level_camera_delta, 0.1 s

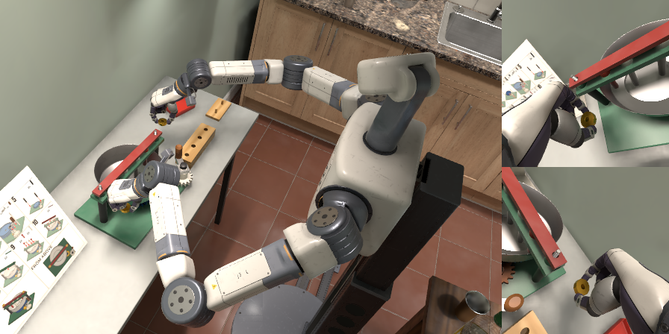R -113 1063 1118, 0 100 0, -100 0 -5, 13, tips 15 27 124, 15 64 125, 7 44 64, -10 42 57, -22 41 52. L -170 1076 766, -1 100 -1, 97 0 -23, 12, tips 15 -28 124, 15 -66 125, 7 -45 64, -10 -41 57, -22 -41 51. Base. Camera 1227, 13 74 66, 99 -17 0

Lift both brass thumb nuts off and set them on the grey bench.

R504551521501499500487t502513497i502486495m500501499r500501499l500501499 L508557495501514499488t501485496i502514496m500500499r500500500l500500500 B500500500
